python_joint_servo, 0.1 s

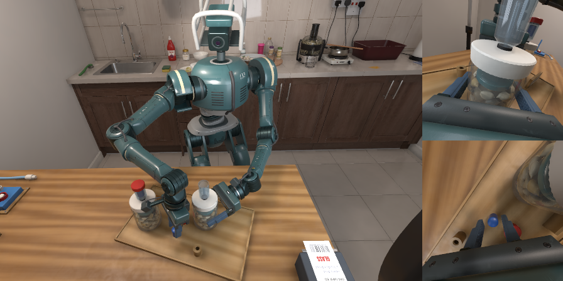R joints 70 58 -75 87 -108 89 108, 500 -390 46, 3 -14 -99, -98 -17 0, 38. L joints 42 -15 -48 51 -89 40 -74, 492 -281 63, 10 -97 -20, -99 -11 0, 89. Torso joints 354. Base. Camera 933 -417 705, -75 30 -59, 39 92 -3
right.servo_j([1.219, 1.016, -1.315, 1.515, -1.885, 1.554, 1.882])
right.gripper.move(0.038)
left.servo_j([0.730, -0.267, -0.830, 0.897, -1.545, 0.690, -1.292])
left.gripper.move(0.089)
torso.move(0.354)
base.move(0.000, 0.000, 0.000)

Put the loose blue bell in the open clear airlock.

right.servo_j([1.220, 1.013, -1.316, 1.513, -1.886, 1.558, 1.882])
left.servo_j([0.732, -0.268, -0.830, 0.893, -1.547, 0.690, -1.288])
left.gripper.move(0.084)
